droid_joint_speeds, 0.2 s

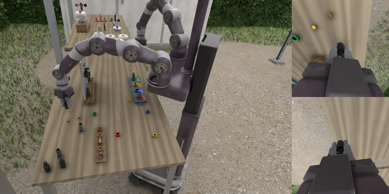R joints 28 36 15 98 0 31 -149, 420 -380 129, -1 0 -100, 86 51 -1, 24. L joints 23 70 -1 67 0 44 80, 546 393 54, 0 0 -100, 97 22 0, 23. Torso joints 805. Base. Camera -189 1074 815, 27 -76 -59, -92 -39 8

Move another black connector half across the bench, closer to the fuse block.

[0.00, 0.00, 0.00, 0.00, 0.00, 0.00, 0.00, 0.85, 0.02, -0.48, -0.04, 0.26, 0.00, 0.26, -0.02, 0.99, 0.000, 0.000, 0.000, 0.00]
